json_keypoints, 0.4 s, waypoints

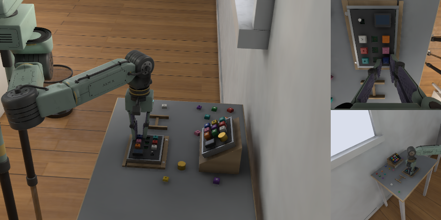R 576 -156 842, 0 0 -100, -99 12 0, 20. Base. Camera 603 -1417 1694, 4 85 -52, 100 -3 2
{"arm": {"points": [576.4, -156.9, 962.1, 596.2, -158.6, 842.1, 556.5, -154.0, 842.2]}, "base": [0.0, 0.0, 0.000]}

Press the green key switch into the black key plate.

{"arm": {"points": [576.4, -156.1, 980.0, 596.2, -157.6, 860.0, 556.5, -153.2, 860.1]}, "base": [-0.2, 0.0, 0.000]}
